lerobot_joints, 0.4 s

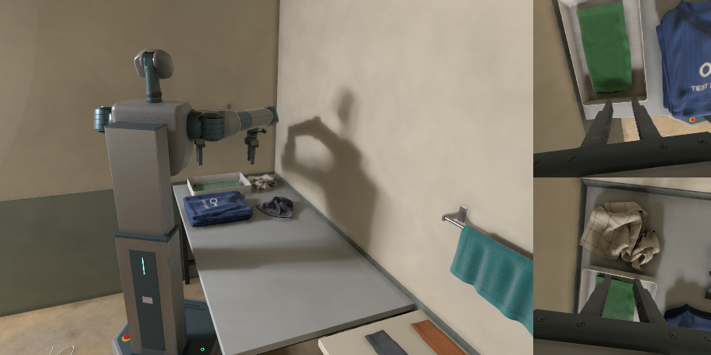R joints 89 28 -110 61 -81 63 -89, 789 -259 188, 12 7 -99, -85 -51 -14, 44. L joints 74 16 -82 100 68 -99 22, 587 15 228, 12 7 -99, -85 -50 -14, 38. Torso joints 834. Base. Camera -1320 -699 900, 92 15 -36, 16 -99 2
{"right_j1.pos": 88.8, "right_j2.pos": 28.4, "right_j3.pos": -110.1, "right_j4.pos": 61.0, "right_j5.pos": -80.7, "right_j6.pos": 63.3, "right_j7.pos": -89.4, "right_grip.pos": 35, "left_j1.pos": 74.5, "left_j2.pos": 16.0, "left_j3.pos": -82.4, "left_j4.pos": 100.5, "left_j5.pos": 68.3, "left_j6.pos": -98.9, "left_j7.pos": 22.3, "left_grip.pos": 30, "t1.pos": 833.9, "forward.pos": 0.0, "left.pos": 0.0, "turn_left.pos": 0.0}

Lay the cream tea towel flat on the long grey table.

{"right_j1.pos": 86.8, "right_j2.pos": 27.8, "right_j3.pos": -111.0, "right_j4.pos": 59.7, "right_j5.pos": -81.0, "right_j6.pos": 63.7, "right_j7.pos": -89.8, "right_grip.pos": 41, "left_j1.pos": 74.5, "left_j2.pos": 15.9, "left_j3.pos": -82.4, "left_j4.pos": 100.4, "left_j5.pos": 68.3, "left_j6.pos": -98.9, "left_j7.pos": 22.3, "left_grip.pos": 30, "t1.pos": 833.8, "forward.pos": 0.0, "left.pos": 0.0, "turn_left.pos": 0.0}
